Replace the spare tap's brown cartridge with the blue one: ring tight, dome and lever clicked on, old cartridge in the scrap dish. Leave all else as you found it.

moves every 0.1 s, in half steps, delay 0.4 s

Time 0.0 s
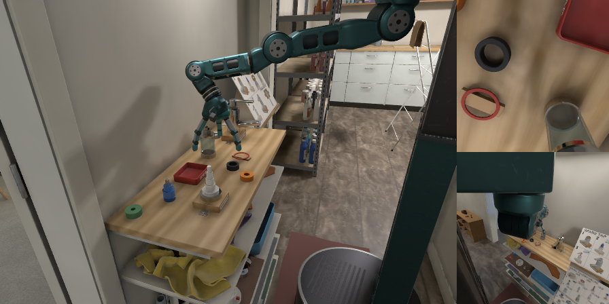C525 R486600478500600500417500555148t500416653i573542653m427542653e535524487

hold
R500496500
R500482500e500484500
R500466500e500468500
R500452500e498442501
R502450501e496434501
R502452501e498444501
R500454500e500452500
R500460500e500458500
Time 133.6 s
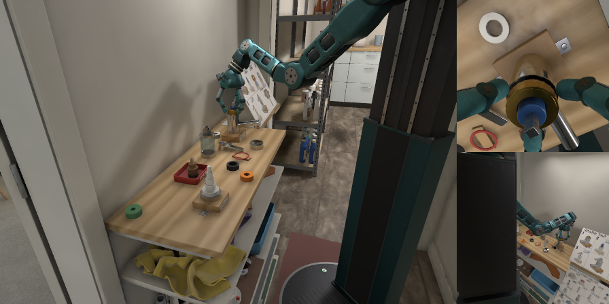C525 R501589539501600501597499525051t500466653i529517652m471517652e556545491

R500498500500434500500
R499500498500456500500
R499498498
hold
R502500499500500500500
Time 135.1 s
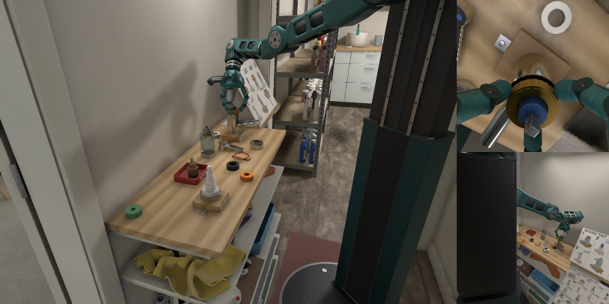C525 R501589539500600500525500597046t500469653i527516653m473516653e545520504

R502500499501616502500
R500500500501620502500
R500500500500622500500
R499500498500622500500
R499500498500622500500
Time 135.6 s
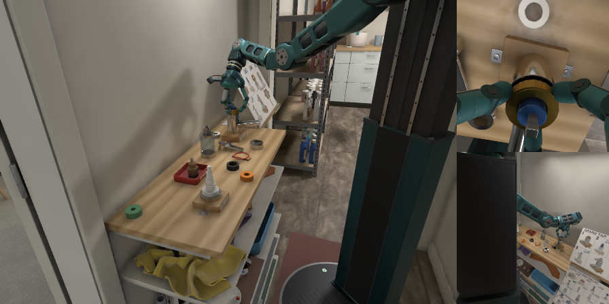C525 R501589539501600500561499579042t500470652i525514652m474515652e551535498

R499498498500618500500
R498498499502580499500
R498498499502534499500
hold
R498498501500500500500
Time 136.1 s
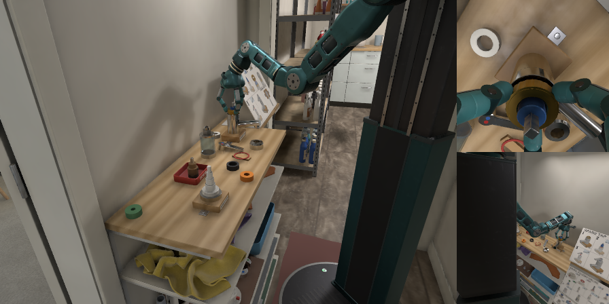C525 R501589539500600500598500481042t500470652i525514652m474515652e558551485

Rt500520492i478487489m522486489
Rt500508498i491494497m510494497
R498498501499496498500t500499500i500500501m500500501
Rt500499500i501500500m499500500
R498500501500494500500t500498499i501501499m499501499
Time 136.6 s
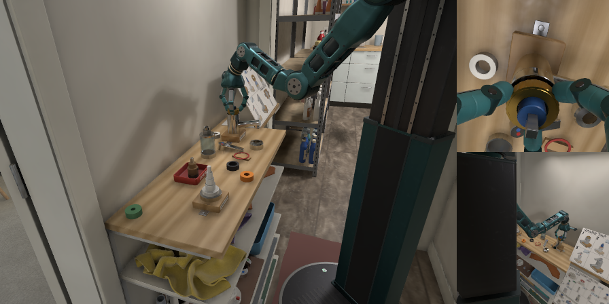C525 R501589539500600501578501437042t500471652i525514652m474515652e557553481

R499502498498462501500t500498499i501501499m499501499
R499502498498420499500t500498500i501501499m499501499
R500500500499398498500
R501498502500392500500
R501500502500392500500
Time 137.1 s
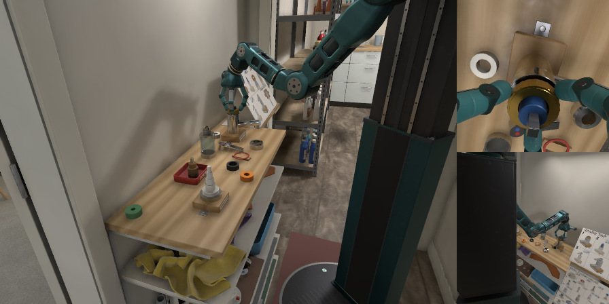C525 R501589539500600501579501439047t500469652i528516652m472516652e557552481

R501500502498392501500t500499500m500500501
R500500500498394501500i501501501m499500501
R500498500498394501500
R500498500500406500500
R498498501500420500500
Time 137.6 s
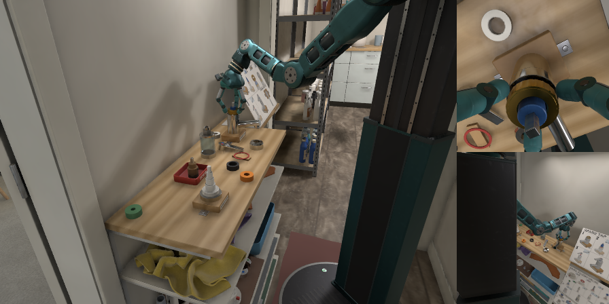C525 R501589539501600501595499531050t500467652i529517652m471517651e556546490

R498500501500430500500
R500498500500452500500
R501500498500478500500
hold
hold
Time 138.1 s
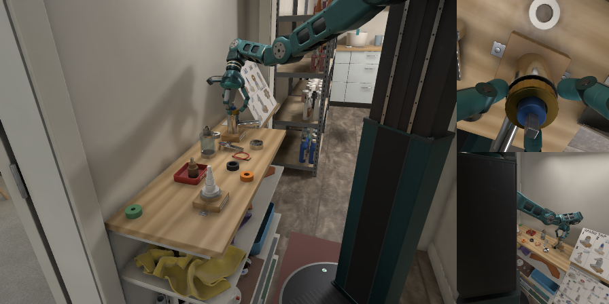C525 R501589539500600501539499592052t500466652i530517652m470517652e548528502

Rt500501500i499499500m501500500
Rt500505500i496497500m504498500
hold
Rt500505500i496497500m504498500
Rt500499500i496497500m500500499
Rt500508497i490494496m510494496
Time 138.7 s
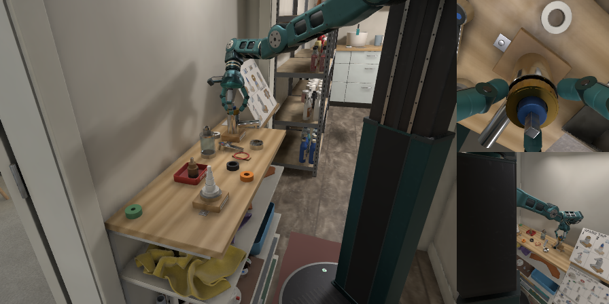C525 R501589539500600501524499597051t500466652i530517652m471517652e545519504

R500500500t500519492i477487488m524486488
Rt500530486i466481478m534480479
Ri466480478m534480479
R500498500500520500500
R500498500500548500500m533481480
R500498500500566500500i467481479
R500498500501578502500
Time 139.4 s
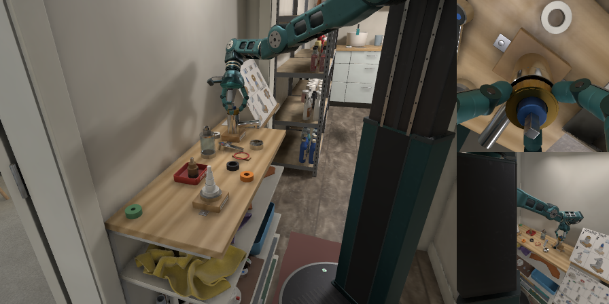C525 R501589539500600500524499597042t500470652i525514652m474515651e545519504

R500498500501588502500
R500498500500590500500
R500498500500590500500
R499498498500590500500
R498498499500590500500
